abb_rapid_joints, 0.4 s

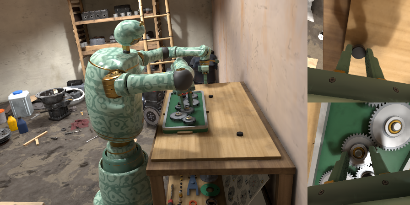R joints 109 15 -94 116 -134 123 -64, 417 -51 72, 12 -21 -97, -85 -52 1, 41. L joints 96 66 -82 88 122 -110 58, 538 433 44, 0 0 -100, 0 -100 0, 27. Torso joints 213. Base. Camera 470 -1356 617, -16 92 -36, 99 13 -11
T_ROB_R: MoveAbsJ [108.5,15.3,-93.6,115.9,-134.4,122.8,-63.8], vmax, fine, tool0;
T_ROB_R: g_MoveTo 40.6;
T_ROB_L: MoveAbsJ [95.8,65.9,-82.0,88.3,122.2,-109.8,57.6], vmax, fine, tool0;
T_ROB_L: g_MoveTo 26.9;
Set_torso [213.4];
Set_base [0.0,0.0,0.0];

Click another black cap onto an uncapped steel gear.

T_ROB_R: MoveAbsJ [108.5,15.5,-93.6,115.8,-134.2,122.8,-63.9], vmax, fine, tool0;
T_ROB_R: g_MoveTo 40.1;
T_ROB_L: MoveAbsJ [101.1,65.8,-81.8,88.3,128.2,-117.5,61.9], vmax, fine, tool0;
T_ROB_L: g_MoveTo 0.0;
